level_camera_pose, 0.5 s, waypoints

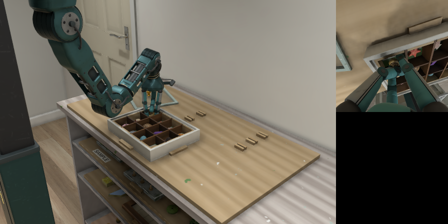R -73 635 1281, -3 97 -23, -11 -23 -97, 31, tips 0 28 134, 18 10 163, -20 12 163. Base. Camera 694, 0 45 90, 100 1 0
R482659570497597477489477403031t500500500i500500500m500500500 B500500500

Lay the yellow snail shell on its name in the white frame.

R482662570497597477491477403027i498499500m502496499
